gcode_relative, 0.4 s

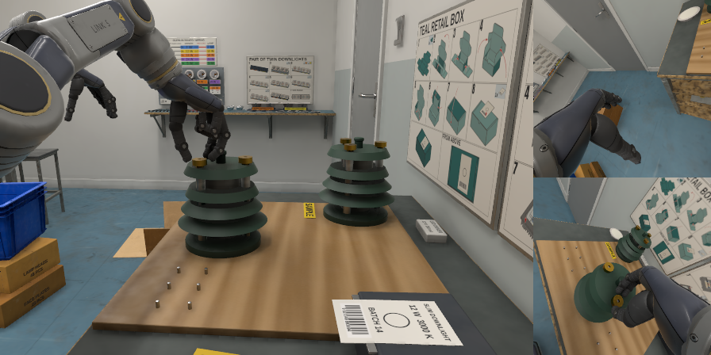R 407 -226 192, 0 -1 -100, 97 -23 0, 25, tips 16 27 124, 24 66 125, 6 68 126, -10 42 57, -22 41 51. L 435 274 224, 0 0 -100, -100 0 0, 96, tips 15 12 123, 21 -106 124, 4 -106 125, -13 -107 122, -28 -104 102. Base. Camera 1 -786 321, 69 68 -25, 70 -72 0

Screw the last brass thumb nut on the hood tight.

T1 G91 G1 X-1.5 Y-1.3 Z-0.8 A0.2 B0.4 C41.9 S27.1
T1 M100 (thumb) -0.6 -1.3 0.0
T1 M100 (ring) 0.1 -1.0 5.9
T1 M100 (little) 0.5 -2.5 5.0
T2 G91 G1 X0.2 Y-0.5 Z0.1
